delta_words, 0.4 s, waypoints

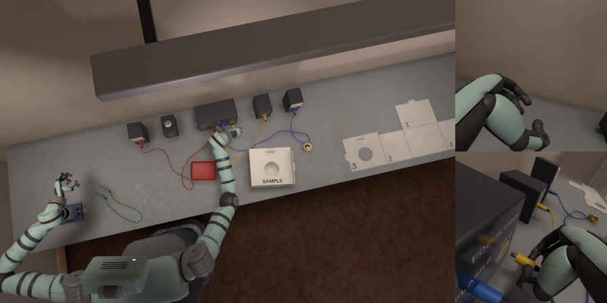R 38 1471 408, -7 91 41, 98 0 18, 1, tips 15 29 90, 16 47 91, 6 38 52. L -679 1294 133, 54 62 57, 73 0 -69, 16, tips 14 -20 90, 14 -59 92, 6 -36 62. Base. Camera 1510, 0 98 19, 100 0 0

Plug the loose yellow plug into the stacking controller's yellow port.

R left 1 down 1 away 6 tipaway 0 close 1t503518490i504483487m500501499 L right 0 open 1t500500500i500499499m500500500 B500500500
